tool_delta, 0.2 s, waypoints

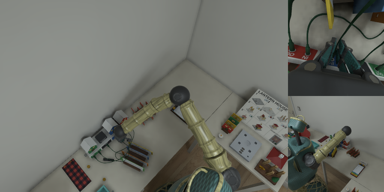R -180 1528 497, -9 99 9, -71 0 -71, 10. Camera 1568, 0 87 50, 100 0 0

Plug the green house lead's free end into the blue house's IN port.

R496501501500501500495
